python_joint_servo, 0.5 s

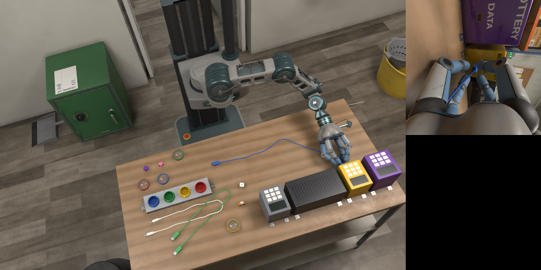R joints -11 -68 77 72 69 0 102, 617 432 823, 95 1 -31, 23 -71 67, 29, tips 0 -24 157, 23 0 158, 0 24 158, -24 0 158. Torso joints 554. Base. Camera 1169 -155 2186, -53 4 -84, 26 96 -12
arm.servo_j([-0.191, -1.192, 1.345, 1.249, 1.200, 0.003, 1.778])
arm.gripper.move(0.029)
arm.move_thumb(0.000, -0.024, 0.157)
arm.move_index(0.023, 0.000, 0.158)
arm.move_middle(0.000, 0.024, 0.158)
arm.move_ring(-0.024, 0.000, 0.158)
torso.move(0.554)
base.move(0.000, 0.000, 0.000)

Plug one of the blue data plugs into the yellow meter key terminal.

arm.servo_j([-0.188, -1.193, 1.349, 1.250, 1.199, -0.001, 1.783])
arm.gripper.move(0.000)
arm.move_thumb(0.000, -0.007, 0.153)
arm.move_index(0.002, 0.000, 0.151)
arm.move_middle(0.000, 0.003, 0.151)
arm.move_ring(-0.003, 0.000, 0.150)
base.move(0.000, 0.000, -0.001)
